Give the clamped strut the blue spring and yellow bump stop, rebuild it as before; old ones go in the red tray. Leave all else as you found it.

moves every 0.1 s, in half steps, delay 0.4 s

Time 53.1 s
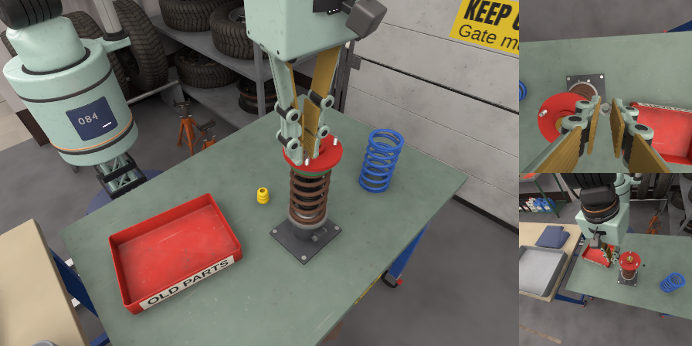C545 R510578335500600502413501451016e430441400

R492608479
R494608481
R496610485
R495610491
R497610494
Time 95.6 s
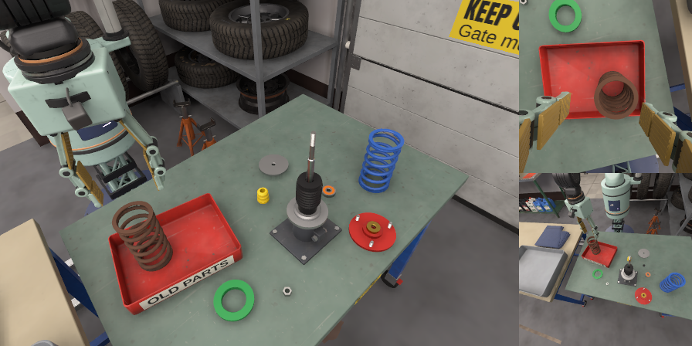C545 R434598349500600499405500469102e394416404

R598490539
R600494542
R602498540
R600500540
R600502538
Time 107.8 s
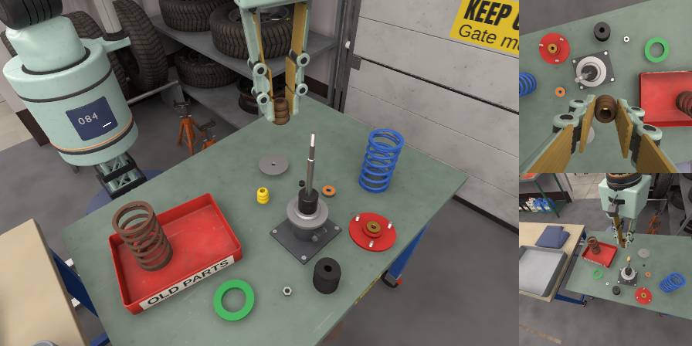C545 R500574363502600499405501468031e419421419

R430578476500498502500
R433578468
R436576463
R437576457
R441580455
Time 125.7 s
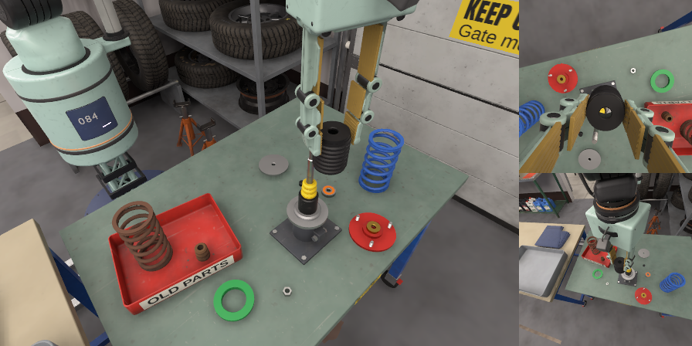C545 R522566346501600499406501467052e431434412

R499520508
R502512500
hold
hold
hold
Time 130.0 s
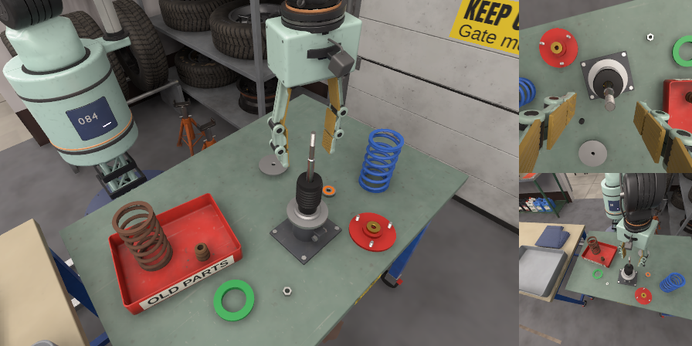C545 R516598370501600499406501467101e438436418

R598516541
R601516536
R601516534
R601516532
R601520530
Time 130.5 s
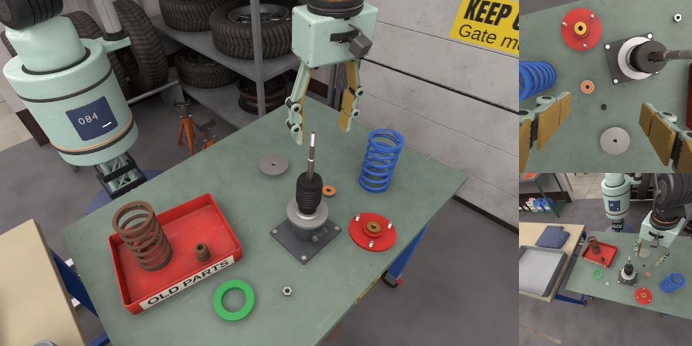C545 R533602387499600499406499467102e451445427

R598528527
R584532526
R562538519
R539536508
R516528502
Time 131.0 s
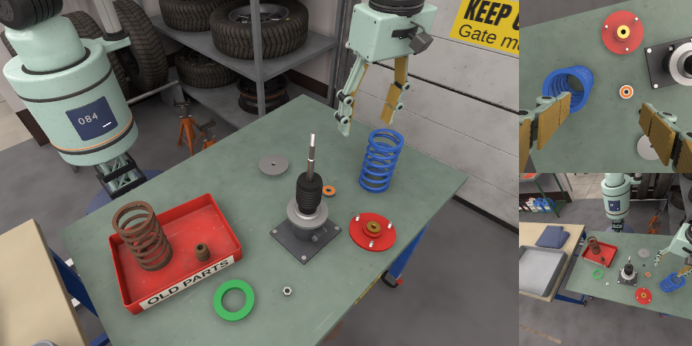C545 R560607396498600500406498467102e468464431

R504516498
R500506498
hold
R498500500
hold
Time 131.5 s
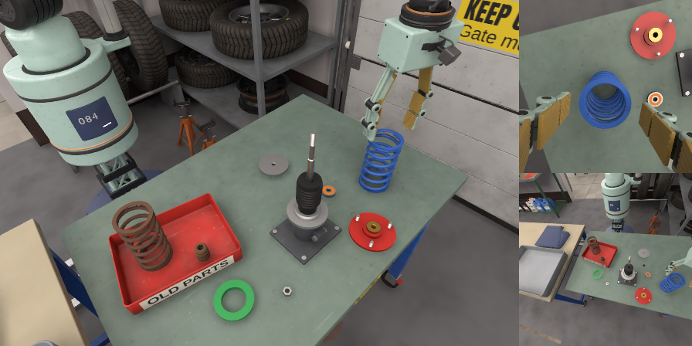C545 R572615400499600500406499467102e474474433

R498506500
R498512502
R500528502
R500544500
R500554500
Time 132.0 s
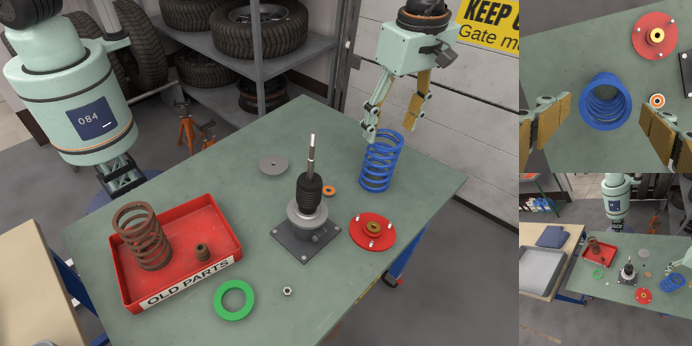C545 R572616400500600500406500467102e474473432

R500548500
R502534500
R500522500
R498512500
R500504500
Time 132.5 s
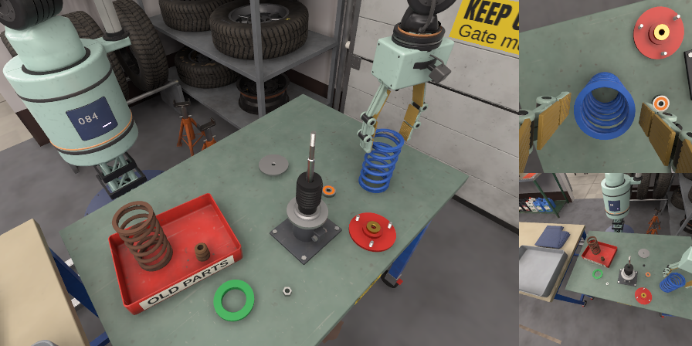C545 R572626400500600500406500467102e477479432

hold
hold
R500498500500500500468
hold
hold
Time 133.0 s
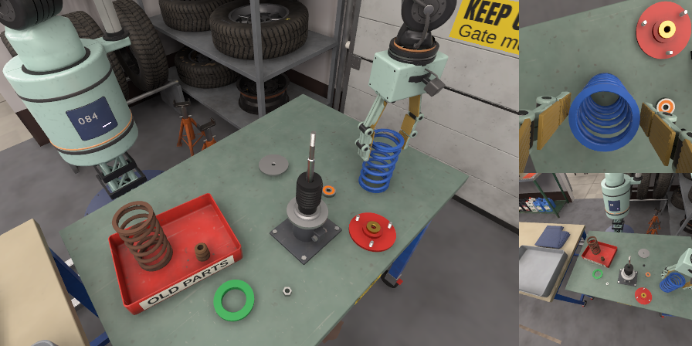C545 R572630400500600500406500467102e478481431

hold
hold
hold
hold
hold
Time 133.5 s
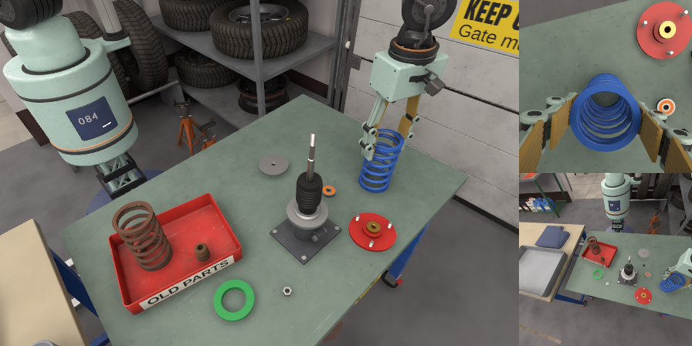C545 R572630400500600500406500467082e478481431

R500488500
R498470500
R498436500
R498410498
R493392495
R489388491
R483388486
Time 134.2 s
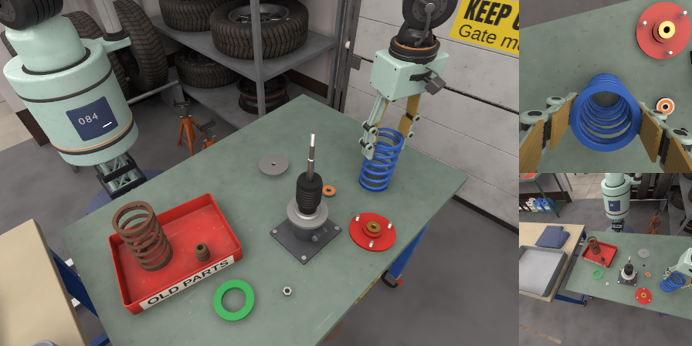C545 R571626400500600500406500467082e476477432

R478392481
R470394479
R465398472
R459402467
R452406464
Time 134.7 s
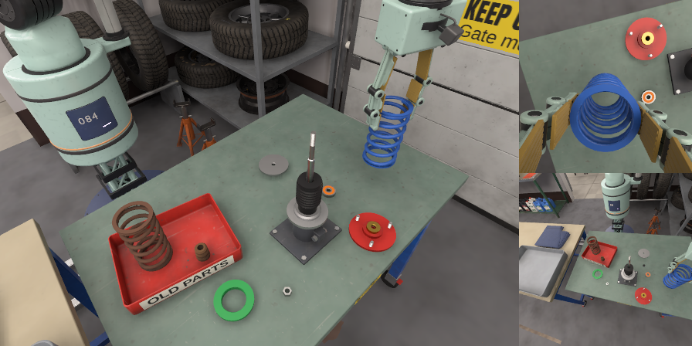C545 R568599398500600500406500467082e466461433

R448412460
R443418455
R439424453
R433428450
R431430448
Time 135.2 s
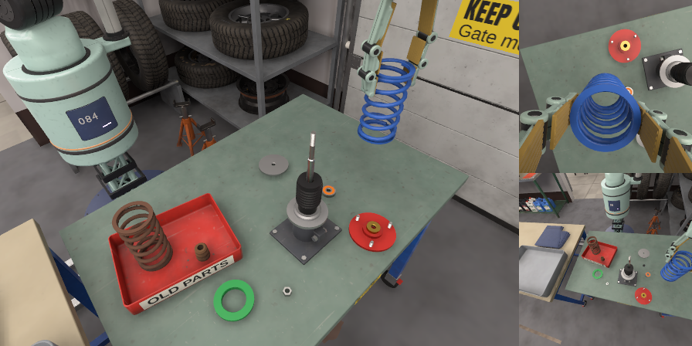C545 R557573390501600500406501467082e453445430

R430434446
R430438444
R426444443
R428452445
R435464450
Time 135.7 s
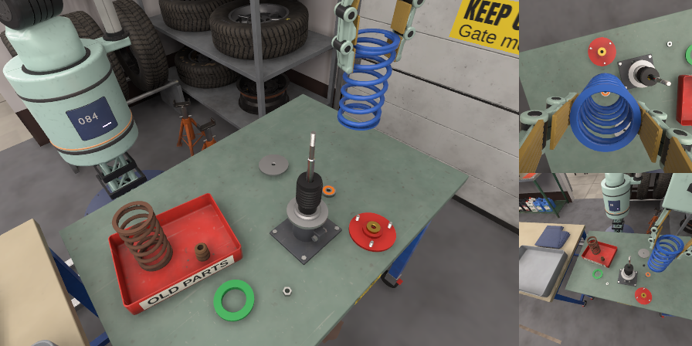C545 R540554376501600500406501467082e437432426

R450490462
R469514474
R485522486
R494518497
R500506502
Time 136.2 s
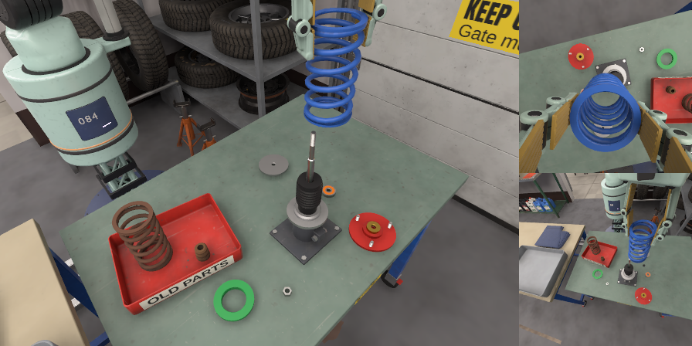C545 R521543362501600501406501467082e424424422

hold
hold
hold
hold
R500504500
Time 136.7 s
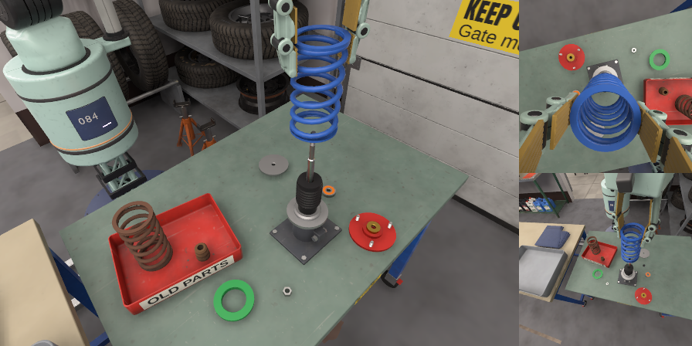C545 R518548360500600500406500467082e425425421

R502518500
R502544500
R500566502
R500588502
R500598502
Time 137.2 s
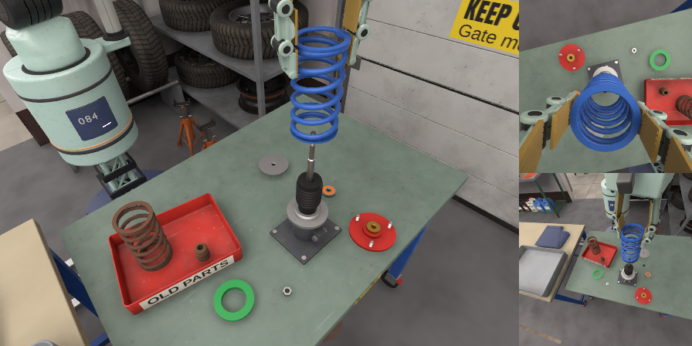C545 R519550360500600500406500467082e425425420

R500604500
R498600500
R498596500
R498592502
R500582502
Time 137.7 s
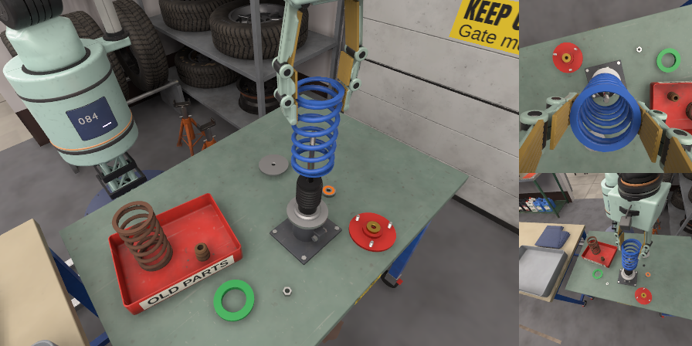C545 R519575360500600500406500467082e432432416

R500572500
R498552500
R498538500
R498522502
R500514502
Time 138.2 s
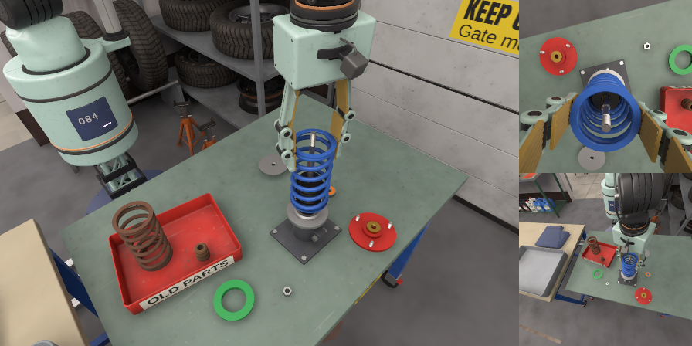C545 R519600360500600500406500467082e441443411

R500504502
hold
hold
R500496500
hold
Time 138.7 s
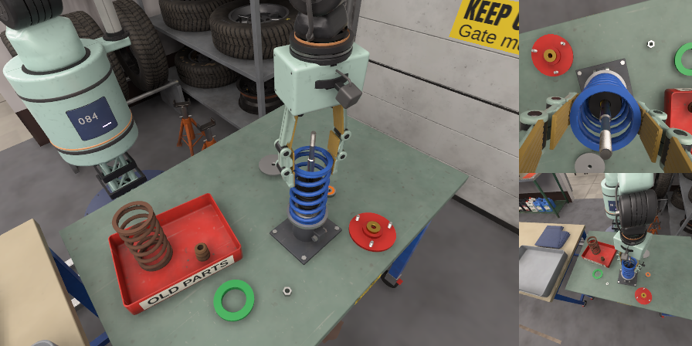C545 R519607360500600500406500467082e443446409

hold
hold
R500500500500500500521
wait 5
R500496500
R500484500
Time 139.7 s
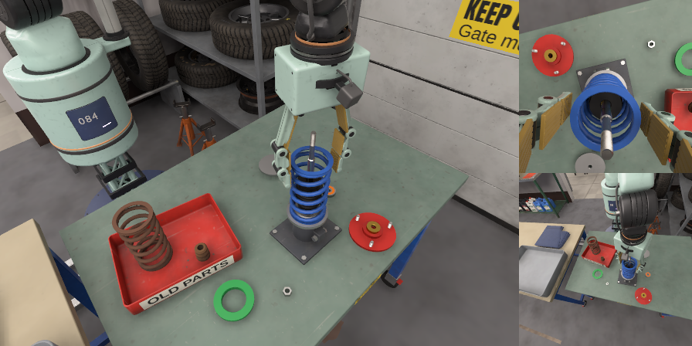C545 R519607360500600500406500467103e443446409

R500462500
R500434500
R498416496
R495412487500498500500
R489428473502496500503
R484462450502496502500
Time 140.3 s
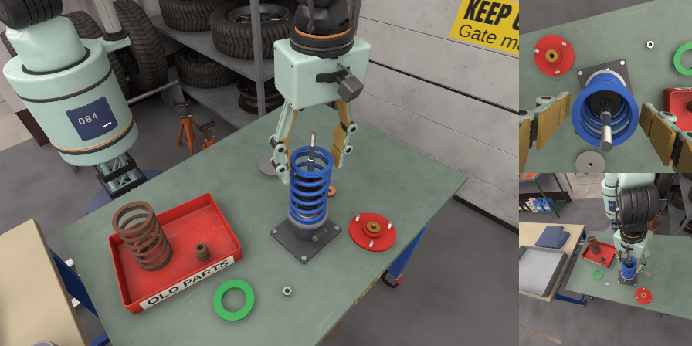C545 R519601360500600500406500467103e440442411

R476502429
R471536418500498500500
R465554418500496500500
R461560421
R454566428498498500500
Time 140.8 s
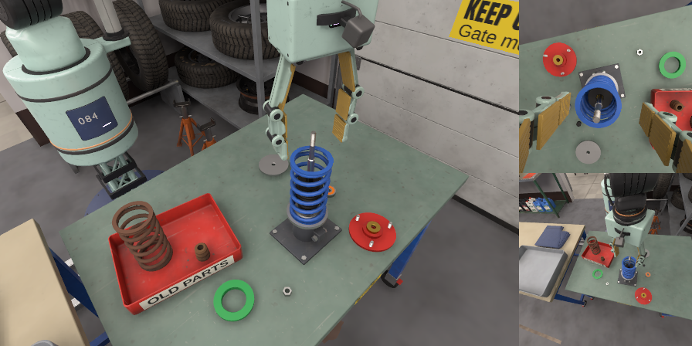C545 R516584352500600500406500465106e434438409

R443564437498498500500
R434564446498498500500
R425564455496496500500
R421564465
R425568471498498500500
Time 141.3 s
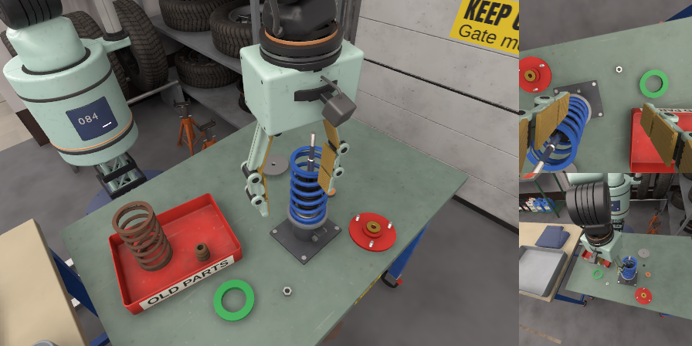C545 R505599331500600501407500462106e432448393

R432574476498498502500
R442584481498498502500
R455592487498496502500
R469598490
R478592496
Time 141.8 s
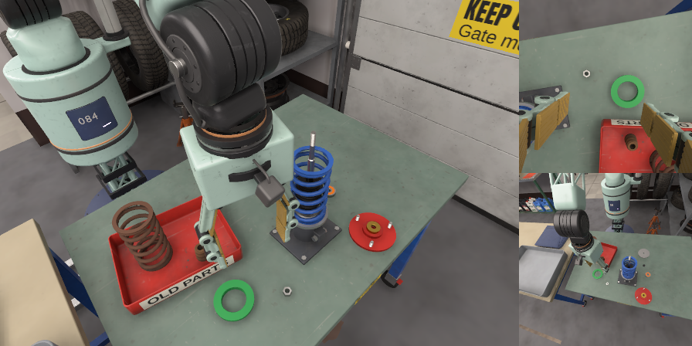C545 R486617321501600501408501460106e426452382

R490576497498498500500
R496556500
R500536500
R500520500
R500508500
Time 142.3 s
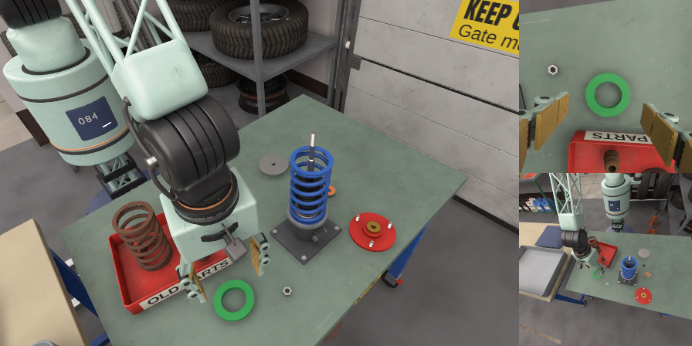C545 R476642318500600501409500458106e428466372

hold
hold
hold
R502508498
R502522498
